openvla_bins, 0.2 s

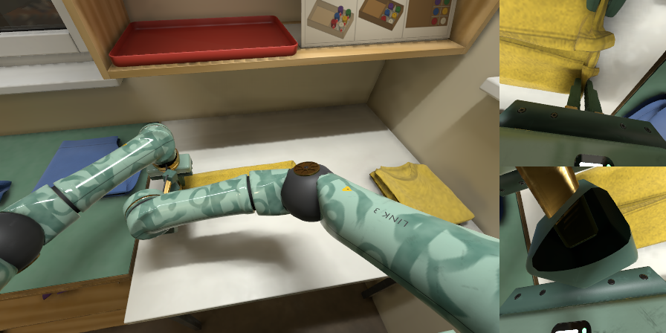R -198 131 602, -6 21 98, 99 -11 9, 7. L -220 50 676, -3 50 86, -99 12 -10, 9. Base. Head -9 49. Camera 1318, 0 -66 -75

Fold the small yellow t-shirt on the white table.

129 125 125 128 128 128 15 129 125 125 128 128 128 15 128 128 128 128 128
